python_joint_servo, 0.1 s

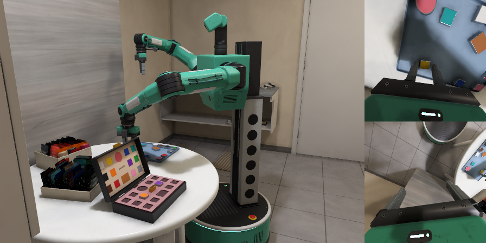R joints 140 63 -118 115 -64 97 -132, 468 -340 1106, 0 0 -100, 0 100 0, 110. L joints 90 28 -114 91 -91 66 -58, 604 126 748, 0 0 -100, -85 52 0, 36. Torso joints 556. Base. Camera 666 1563 1258, -23 -94 -25, -97 24 -1
right.servo_j([2.440, 1.099, -2.057, 1.999, -1.111, 1.698, -2.306])
right.gripper.move(0.110)
left.servo_j([1.577, 0.486, -1.994, 1.596, -1.580, 1.149, -1.010])
left.gripper.move(0.036)
torso.move(0.556)
base.move(0.000, 0.000, 0.000)

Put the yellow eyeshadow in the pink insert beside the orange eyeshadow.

left.servo_j([1.568, 0.483, -1.997, 1.592, -1.588, 1.141, -1.007])
